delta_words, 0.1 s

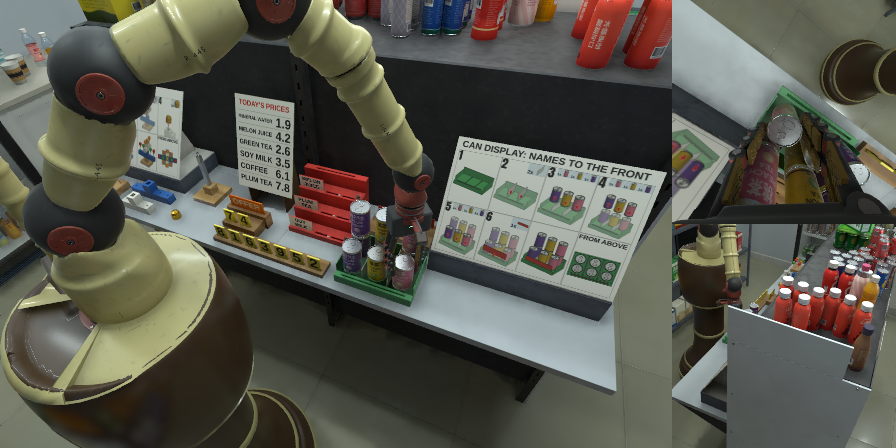R 125 731 613, 0 100 0, -98 0 -21, 60. Base. Camera 1702, -4 69 72, 100 6 0

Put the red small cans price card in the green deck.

R right 0 tipaway 0 open 2 B500500500
